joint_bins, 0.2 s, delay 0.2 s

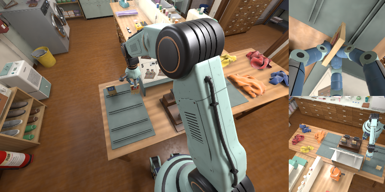R joints -21 33 85 -3 56 12, 512 204 164, -1 0 -100, 98 18 -1, 5, tips 0 -18 150, 6 3 145, -7 3 145. Torso joints 280. Base. Camera 42 200 715, 55 -8 -83, -14 -99 0

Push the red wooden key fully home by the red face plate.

134 105 159 129 121 120 0 128 128 128 128 128 128 128 128 128 128 128 128 128
